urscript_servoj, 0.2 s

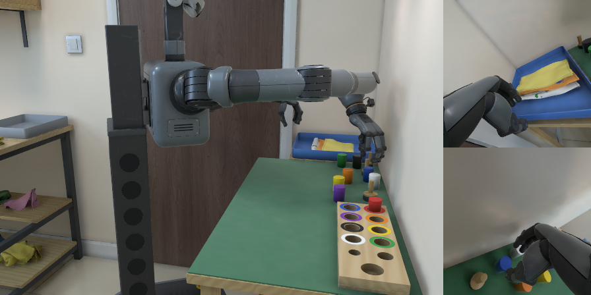R joints 84 45 -79 66 -116 105 -60, 636 -210 851, 0 0 -100, 7 -100 0, 45, tips 17 16 124, 26 78 125, 6 78 125, -13 40 66. L joints 17 58 -20 128 32 -74 46, 571 244 876, 17 -1 -99, -99 4 -17, 37, tips 17 -20 124, 26 -73 125, 6 -73 125, -15 -73 121. Torso joints 529. Base. Camera -157 -1297 1220, 26 93 -26, 96 -27 -1
servoj([1.4731, 0.7915, -1.3807, 1.1601, -2.0214, 1.8367, -1.0404]) # right
rq_move(134) # right
set_thumb([0.017, 0.016, 0.124]) # right
set_index([0.026, 0.078, 0.125]) # right
set_middle([0.006, 0.078, 0.125]) # right
set_ring([-0.013, 0.040, 0.066]) # right
servoj([0.2976, 1.0137, -0.3453, 2.2359, 0.5548, -1.2980, 0.8098]) # left
rq_move(158) # left
set_thumb([0.017, -0.020, 0.124]) # left
set_index([0.026, -0.073, 0.125]) # left
set_middle([0.006, -0.073, 0.125]) # left
set_ring([-0.015, -0.073, 0.121]) # left
set_torso([0.529])
set_base([0.000, 0.000, 0.0000])

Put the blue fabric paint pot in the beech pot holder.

servoj([1.4617, 0.7808, -1.3859, 1.1487, -2.0271, 1.8226, -1.0367]) # right
rq_move(135) # right
set_index([0.027, 0.078, 0.125]) # right
rq_move(157) # left
set_middle([0.006, -0.074, 0.125]) # left
